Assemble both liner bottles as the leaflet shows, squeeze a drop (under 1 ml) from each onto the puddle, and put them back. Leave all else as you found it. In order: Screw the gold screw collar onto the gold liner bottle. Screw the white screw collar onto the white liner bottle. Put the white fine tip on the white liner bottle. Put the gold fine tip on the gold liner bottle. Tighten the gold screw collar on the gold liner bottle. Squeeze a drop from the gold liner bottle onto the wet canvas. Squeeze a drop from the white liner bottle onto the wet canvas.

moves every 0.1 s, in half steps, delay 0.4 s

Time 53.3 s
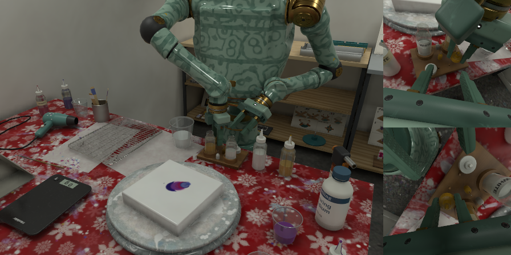C528 R521643494500600500545500411029e467541513 L539636497430558458448500586054e640597554

R482460473500392500500 L444474469
R482478475499398502500 L468484481
R483492477499406502500 L487492493
R488500482499424502500
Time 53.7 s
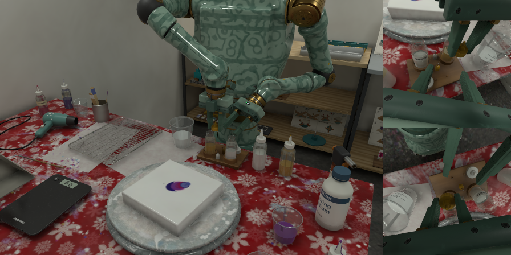C528 R517626489500600500597500475029e466526514 L526631489430557458448500585054e627605548

R491504487500450500500
R496504493500472500500
R499502498500488500500
hold
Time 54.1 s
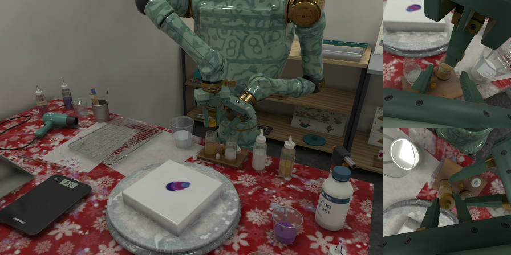C528 R514624484500600500593500537029e466524514 L521629487430558458448500586054e622608546

hold
R500508500 L487516493
R501516498 L473534485
R501518498 L464544478
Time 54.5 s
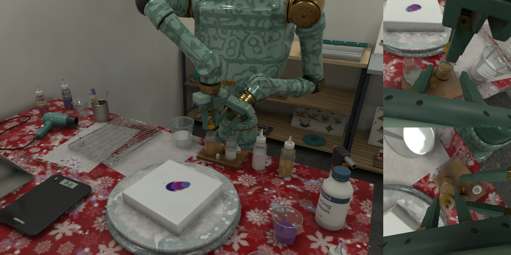C528 R513624483500600500585500553029e466524514 L521629487430558458448500586054e622608546

R500516500 L464546478500500500492
R502514501 L471538484
R502510501 L480526489
R500508500 L489512493
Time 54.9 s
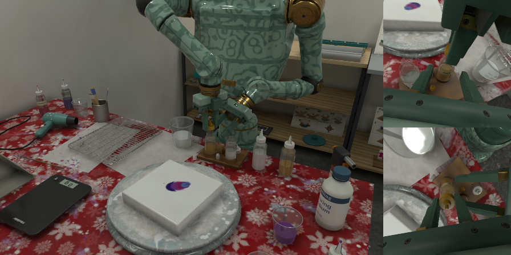C528 R513627483500600501585500553029e467526513 L518633484430558458448500586054e618609543

R499508502
hold
L502500501
hold
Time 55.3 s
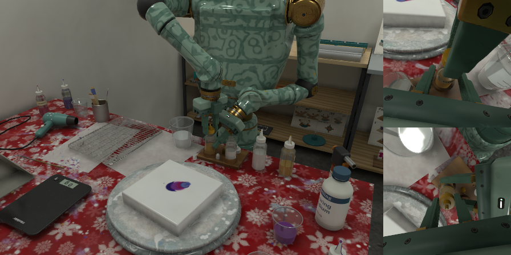C528 R513629483500600500585500553029e467528513 L512641481430558458448500585046e613611540

L500500500500500500460
L500498500500500500460
L500498500500500500460
R500502500
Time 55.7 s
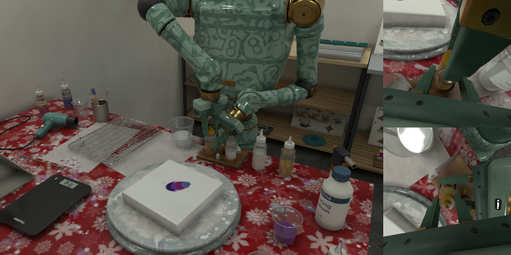C528 R513630483500600500585500553029e467528513 L512641481430558458448500585046e613611540

hold
hold
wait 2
L499496502
hold
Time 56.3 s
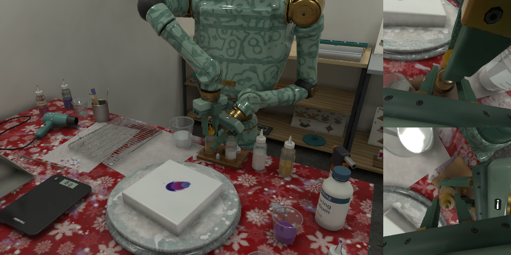C528 R513630483500600501585500553029e467528513 L512641481430558458448500585036e613611540

hold
R502502501498546499500
R502502501500594500500
R502502499501614498500
R501502498499614498500
R501502498498616499500
R502502499498616499500
R502502499498616499500
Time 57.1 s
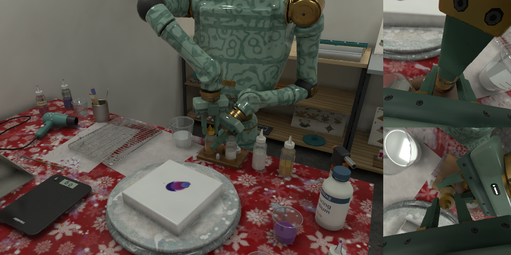C528 R513630483500600501600500502029e467530513 L512641481430558458448500585036e613611540

R501502498499616498500
R501502496497614497500
R501502496496614499500
R501502496498616499500
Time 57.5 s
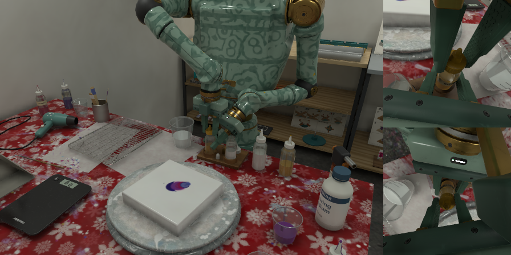C528 R513630483499600501567501426029e465532514 L512641480430557457448500585036e613611540

R501502496496616499500
R499502496496614501500
R499502498496616501500
R499502498496616501500
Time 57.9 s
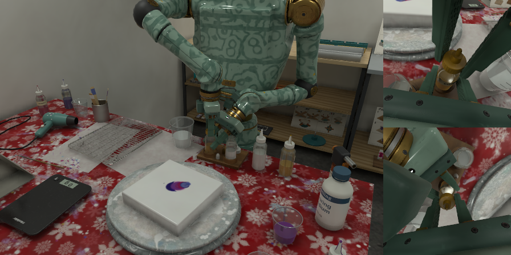C528 R513630483500600502489502401029e463535514 L512641480430557457448500585036e613611540

R499502498498616501500
R499502496498616501500
R499502496498614501500
R499502498498616501500
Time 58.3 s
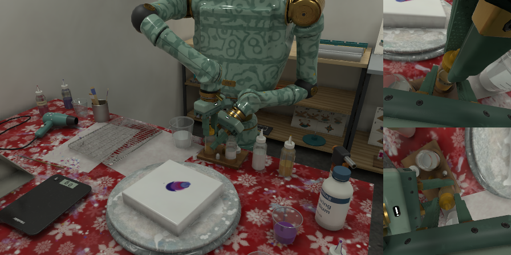C528 R513630483501600501418501443029e460539516 L512641480430557457448500585036e613611540

R499502498498616501500
R499502498498616501500
R499502498499614502500
R499502498499616502500
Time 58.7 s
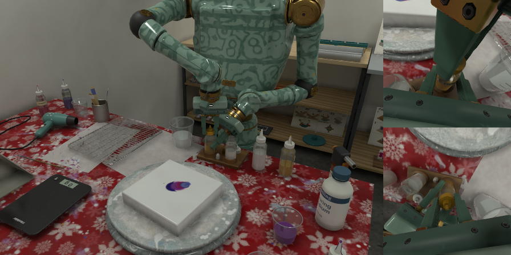C528 R513631483501600501403501524029e458544517 L512641480430557458448499585036e613611540

R499502498500616500500
R498502499500616500500
R498502499500616500500
R499502498500616500500
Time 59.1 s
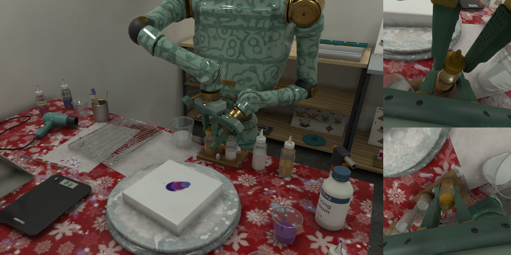C528 R513631483501600501454500589029e456550519 L512641480430557458448499585036e613611540

R499502498500608500500
R499500498500570500500
R498500499500526500510
hold
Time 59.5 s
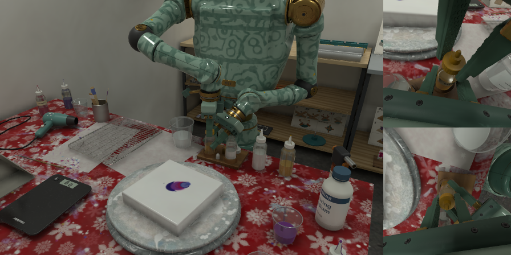C528 R513631483500600500536500593029e455557522 L512641481430558458448499585036e613611540

hold
hold
R502500501500492500500
R502500501500452500500
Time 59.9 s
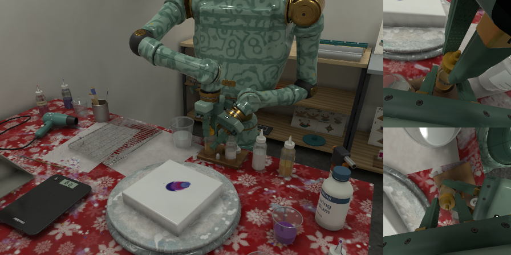C528 R513631483500600500562500578039e455560523 L512641481430558458448500586036e613611540

R500498500499408502500
R500498500499386502500
R500498500500382500500
R500498500500382500500
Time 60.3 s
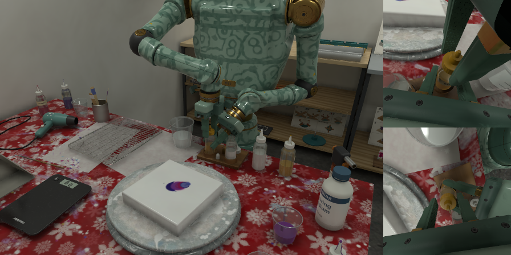C528 R513631483500600500550500587039e456559522 L512641481430558458448500585036e613611540

R500498500500382500500
R500498500500382500500
R500498500498382499500
R500500500498382501500
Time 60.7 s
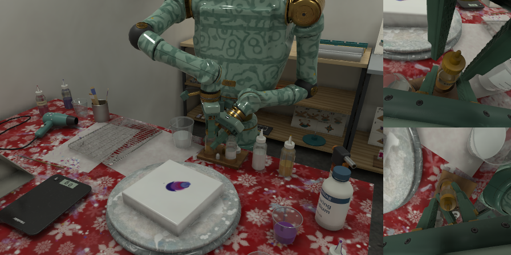C528 R513631483500600500467500594039e456552520 L512641481430558458448500585036e613611540

R500498500499382502500
R500498500499382502500
R502498501500382500500
R500498500500382500500
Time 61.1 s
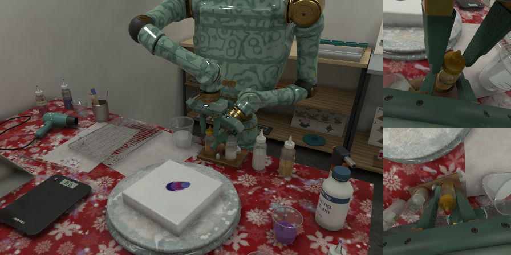C528 R513631483500600500406500535039e458546518 L512641481430558458448500585036e613611540

R500500500500382500500
R502500501499382502500
R502498501499382502500
R502498501500382500500
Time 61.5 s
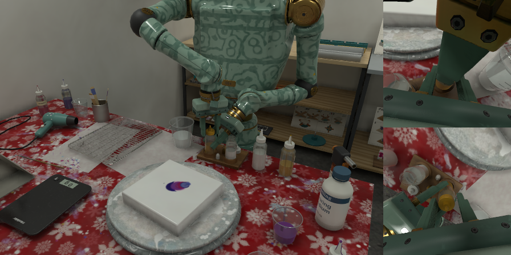C528 R513631482500600500414500449039e460540516 L512641481430558458448500585036e613611540

R502498501500390500500
R499500502500432500500
R500498500500474500461
hold
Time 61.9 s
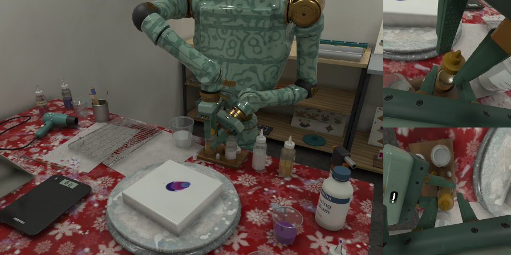C528 R513631482500600500484500401039e462536515 L512641481430558458448500585036e613611540

hold
hold
R501498498500510500500
R501500498500550500500
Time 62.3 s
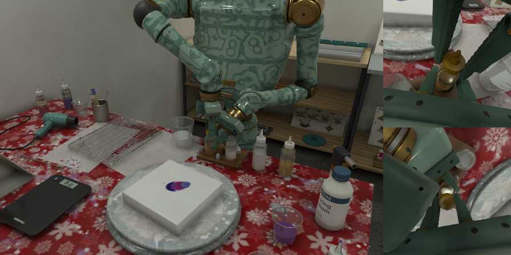C528 R513631483500600500515500401029e463535514 L512641480430558458448500585036e613611540

R499500498498594499500
R499500498498616499500
R499500498500620500500
R499498498500620500500
R499498498498620499500
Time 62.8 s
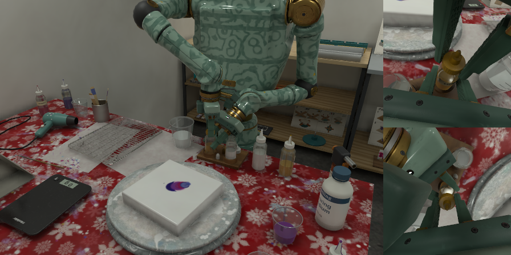C528 R513631483500600501491501400029e462536515 L512641480430558458448499585036e613611540

R499500498498620499500
R499500498498622499500
R499500498498622499500
R499500498498622499500
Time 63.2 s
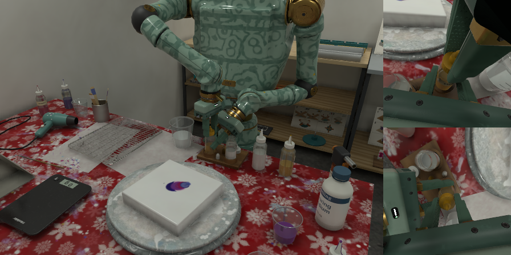C528 R513631483500600501418501443029e460540516 L512641480430558458448500585036e613611540

R499500498498620499500
R499500498498620499500
R498500499498620499500
R498500499498620499500
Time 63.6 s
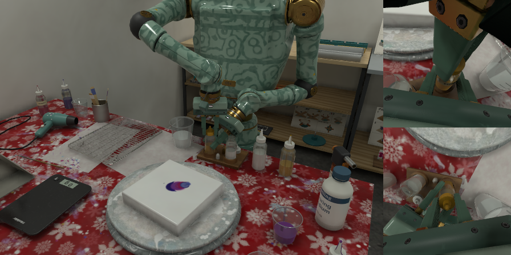C528 R513631483500600501404500527029e458546518 L512641480430558457448500585036e613611540

R499500498500618500500
R499500498500618500500
R499500498498620499500
R499500498498616499500
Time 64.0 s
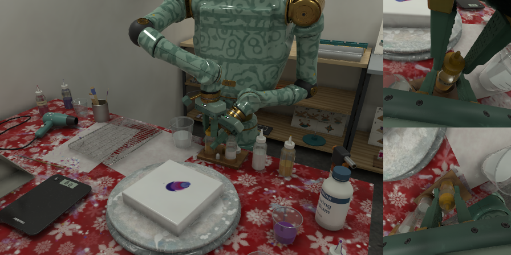C528 R513631483500600501460500592029e456553520 L512641480430557457448501586036e613611540

R500498500498574499500
R501498498498528501500
hold
R501500498
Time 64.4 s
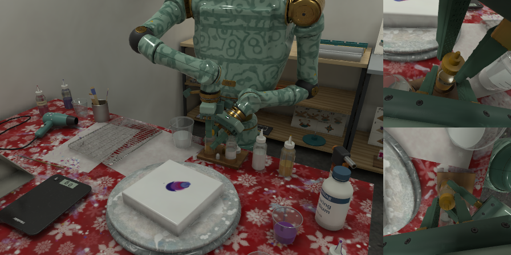C528 R513632483500600501544499590029e456560523 L512641481430558458450500586037e614611539

R501500498498504499511 L499500502500496500518
hold
R500498500500504500500
hold
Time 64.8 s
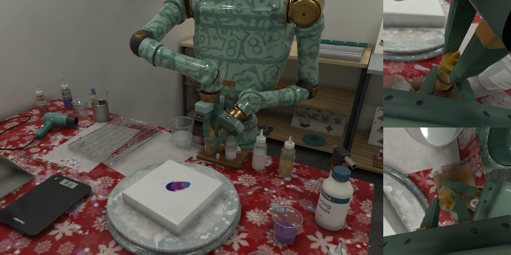C528 R513632483500600501561500579029e456561523 L512641480429558459450500586036e614611538

R501498502500500500500 L504496501
R501488502500492500500 L514486508
R504476501500482500500 L526472517
R510470501500458500500e502464486 L539462525
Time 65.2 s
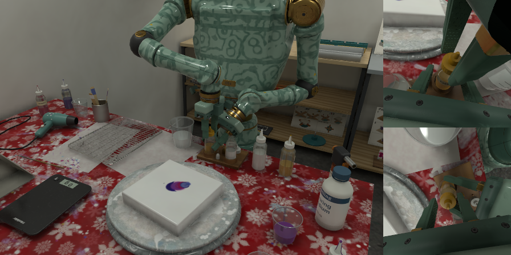C528 R513631483500600500563500578040e456561523 L512641481430558458449500586054e613611540

R520470503500430500500 L545460524498498499500
R530478506499404502500 L544476520498494501500
R535490507499390502500 L545496516497488503500
R540496506500384500500 L561510518497478505500
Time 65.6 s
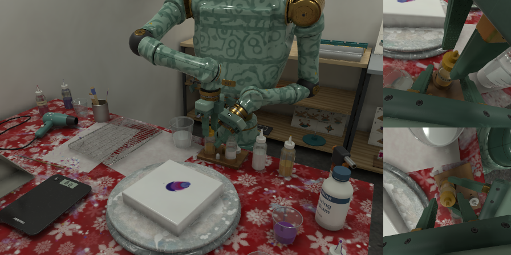C528 R514628483500600500554500584040e455557522 L516637483430558458448500586054e618609543

R540498506500382500500 L581514523495470505500
R541500509500382500500 L590514528495468505500
R541504509500382500500 L588516527495470505500
R540518506500382500500 L571514521495474505500
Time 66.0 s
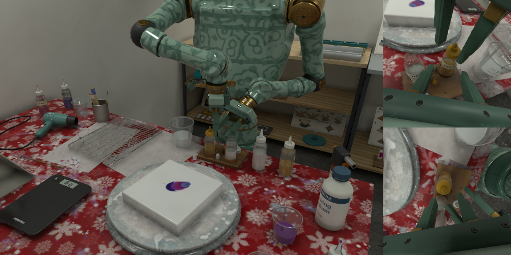C528 R520625484500600500484500599040e461549517 L526633487432556453443500582054e626604554

R540534504498384499500 L550510515495482503500
R538552506498390499500 L527506509498490501500
R534562505498404499500
R524552504500430500500
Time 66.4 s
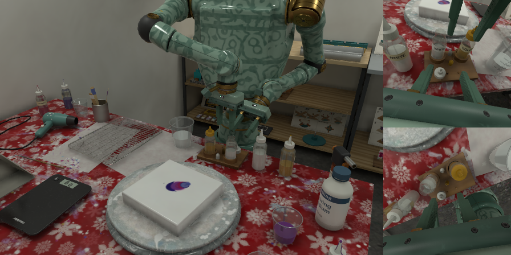C528 R529625485500600501414500551040e469545513 L544637493442552437426500568054e629591576

R514536502500456500500
R506518502498480499500
hold
R500498500
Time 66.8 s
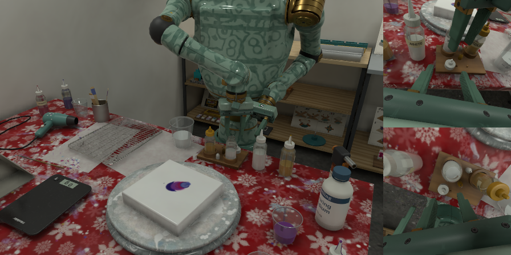C528 R537637486500600501403500477040e479549511 L549638494445550433422500563054e628588580

hold
hold
hold
R501518502
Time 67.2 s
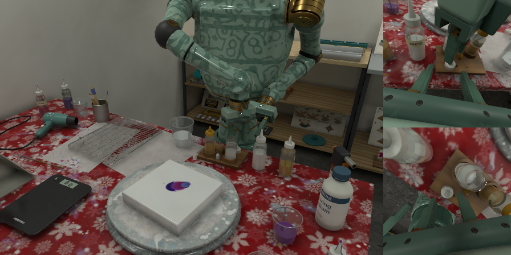C528 R538640486500600500407500464040e480550511 L549638494446550433422500563054e628588580

R501536502
R501540502
R500536500e506534508
R500530500e504534509
R500520500e500526508
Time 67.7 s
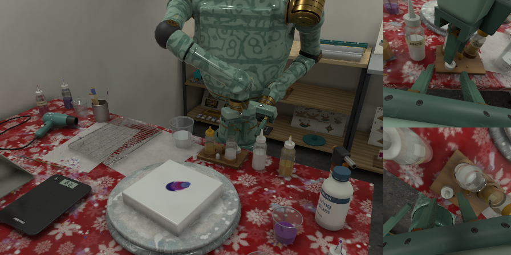C528 R538643487500600500407500464040e481553512 L549638494446550433422500563054e628588580

R500512500e500514506
R500508500500500500460e501508502
hold
hold
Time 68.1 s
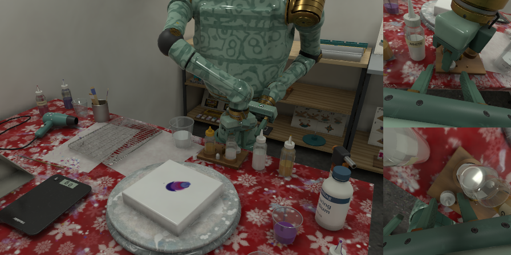C528 R538650487500600500407500464040e482559513 L549638494446550433422500563054e628588580

hold
R499496502500498500500
R498488499500492500500
R499474498500484500500
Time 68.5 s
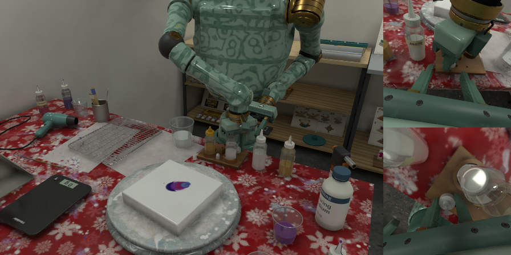C528 R538652486500600500407500464029e482560514 L549638494446550433422500563054e628588580

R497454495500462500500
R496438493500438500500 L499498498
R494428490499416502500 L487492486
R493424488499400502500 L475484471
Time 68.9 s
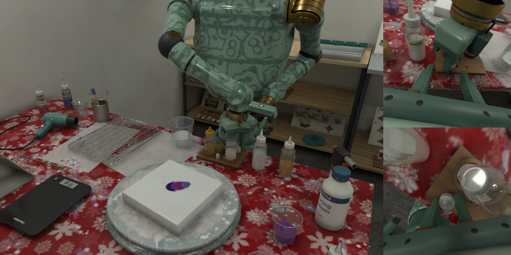C528 R538650486500600500408500460030e481558513 L549638494446550433422500563054e628588580

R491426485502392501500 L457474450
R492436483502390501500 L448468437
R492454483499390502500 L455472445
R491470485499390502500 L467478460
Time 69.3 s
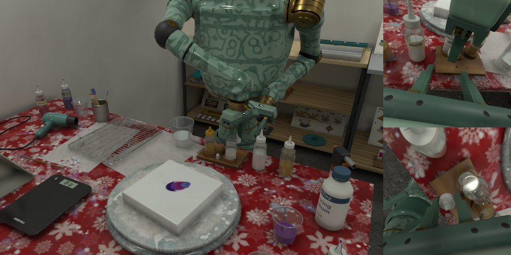C528 R537636484500600499440499420031e479544510 L547637492445550433422500563054e627591578

R491486485500390500500 L482488481
R491496485500392500500 L495496495
R491500485499392502500
R491500485499390502500
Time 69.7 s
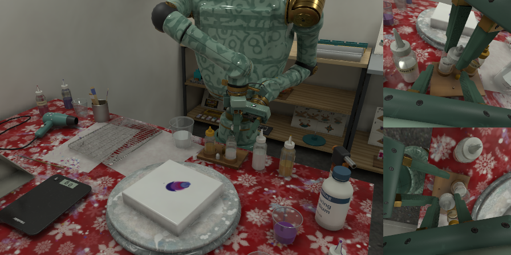C528 R535624480500600500527500404030e479534510 L537630480446550433422500563054e619601568

R492498483499390502500
R492500483500392500500
R491500485500400500500
R493502488500410500500
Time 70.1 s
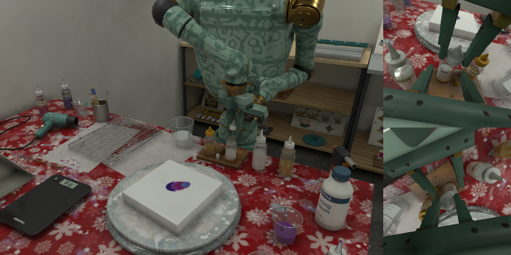C528 R533624478500600500583500444030e480532510 L536630479446550433422500563054e618601567

R496502493499432502500
R497504495499458502500
R499502498498480499500
hold
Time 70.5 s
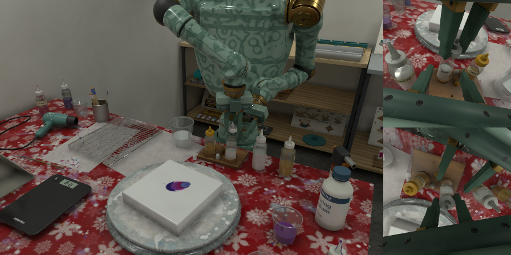C528 R531624474500600500597499525030e480531510 L536630479446550433422500563054e618601567

hold
hold
R502508501 L491516487
R501518502 L480532474500498500500
